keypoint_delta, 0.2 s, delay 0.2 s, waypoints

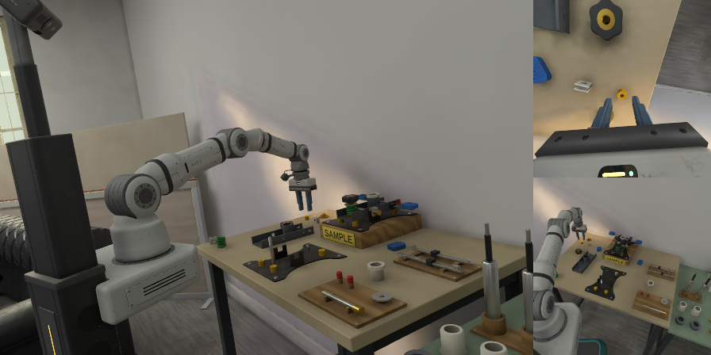R 107 366 1654, 0 100 0, -69 0 72, 35. Base. Camera 417, -2 13 99, 99 14 0

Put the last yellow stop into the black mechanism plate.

R499504500503500500502500500
